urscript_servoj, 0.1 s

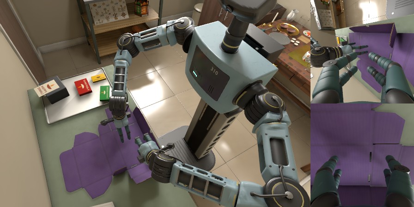R joints 66 34 -91 93 -112 76 -26, 462 -115 836, 1 1 -100, -4 -100 -1, 108, tips 18 -62 132, 19 62 133, -19 62 133, -19 -60 133. L joints 93 57 -108 110 -54 44 120, 437 77 998, -4 -71 -71, 3 71 -71, 24, tips 19 22 130, 19 -19 130, -19 -19 130, -19 20 130. Torso joints 748. Base. Camera 586 357 1723, -33 -49 -81, -88 48 7
servoj([1.1465, 0.5854, -1.5821, 1.6147, -1.9480, 1.3315, -0.4577]) # right
rq_move(9) # right
set_thumb([0.018, -0.062, 0.132]) # right
set_index([0.019, 0.062, 0.133]) # right
set_middle([-0.019, 0.062, 0.133]) # right
set_ring([-0.019, -0.060, 0.133]) # right
servoj([1.6245, 0.9875, -1.8858, 1.9193, -0.9481, 0.7759, 2.0907]) # left
rq_move(199) # left
set_thumb([0.019, 0.022, 0.130]) # left
set_index([0.019, -0.019, 0.130]) # left
set_middle([-0.019, -0.019, 0.130]) # left
set_ring([-0.019, 0.020, 0.130]) # left
set_torso([0.748])
set_base([0.000, 0.000, 0.0000])

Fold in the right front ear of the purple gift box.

servoj([1.1617, 0.7066, -1.5148, 1.7753, -1.9528, 1.3623, -0.1453]) # right
rq_move(137) # right
set_thumb([0.018, -0.037, 0.135]) # right
set_index([0.019, 0.023, 0.136]) # right
set_middle([-0.019, 0.023, 0.136]) # right
set_ring([-0.019, -0.021, 0.134]) # right
servoj([1.7315, 0.8187, -1.9829, 1.9214, -1.1358, 0.7689, 2.3675]) # left
rq_move(188) # left
set_thumb([0.019, 0.023, 0.130]) # left
set_index([0.019, -0.023, 0.131]) # left
set_middle([-0.019, -0.023, 0.131]) # left
set_ring([-0.019, 0.022, 0.131]) # left
set_base([0.000, 0.000, -0.0002])
